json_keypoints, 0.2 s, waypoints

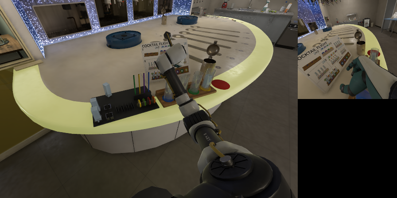R 577 -570 248, 70 -2 -71, -2 -100 0, 30, tips 15 15 124, 15 78 126, 6 43 74, -10 40 66, -21 39 60. Base. Head -35 41. Camera 65 -55 595, 60 -43 -67, -58 -81 0
{"arm": {"points": [492.3, -568.5, 333.3, 577.2, -545.4, 248.0, 576.1, -595.5, 248.0], "thumb": [14.6, 15.3, 124.4], "index": [14.8, 77.6, 125.8], "middle": [6.4, 43.2, 74.1], "ring": [-9.8, 40.4, 65.6], "little": [-21.0, 39.3, 59.7]}, "base": [0.0, 0.0, 0.000], "head": [-0.619, 0.722]}

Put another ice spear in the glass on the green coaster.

{"arm": {"points": [511.8, -516.4, 331.0, 595.9, -488.8, 246.1, 597.0, -539.2, 245.7], "thumb": [14.7, 15.4, 124.4], "index": [14.8, 77.4, 125.8], "middle": [6.4, 43.3, 73.7], "little": [-20.7, 39.3, 59.8]}, "base": [0.2, 0.1, 0.000], "head": [-0.617, 0.722]}
